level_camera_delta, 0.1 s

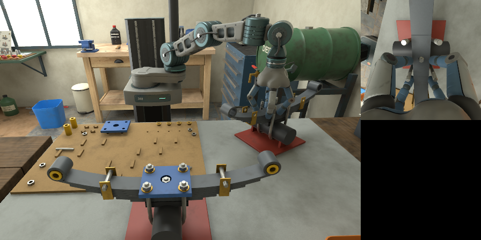R 312 347 730, 2 100 1, -28 2 -96, 57, tips 0 -37 157, 39 0 157, 0 39 157, -37 0 157. Base. Camera 487, -1 46 89, 100 2 0

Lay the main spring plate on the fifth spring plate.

R499501501501500499509t500493500i506500500m500506500r492500500 B500500500
